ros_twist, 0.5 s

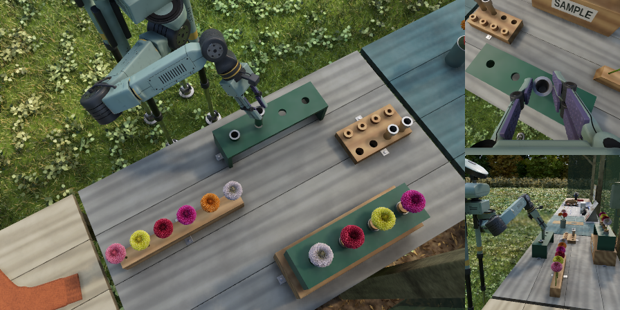R 642 33 207, 56 16 -81, 28 -96 0, 34. Base. Camera 1048 -328 1212, -31 19 -93, 63 78 -5

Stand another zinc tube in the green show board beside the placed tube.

twist: {linear: {x: 0.000, y: 0.001, z: -0.109}, angular: {x: 0.00, y: 0.00, z: 0.00}}
gripper: {position: 0.024}
cmd_vel: {linear: {x: 0.000, y: 0.000}, angular: {z: 0.000}}
